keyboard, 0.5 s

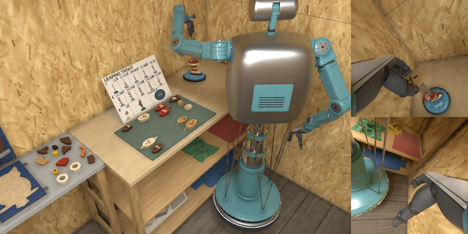R 711 1313 1388, -5 96 -28, -30 25 92, 96, tips 15 -12 123, 21 106 124, 4 106 125. L 74 756 1919, 20 98 -5, -22 0 -97, 36, tips 15 -22 124, 21 -73 125, 4 -74 125. Base. Camera 1950, -3 61 79, 100 5 0

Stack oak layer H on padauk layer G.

L> f12 x15
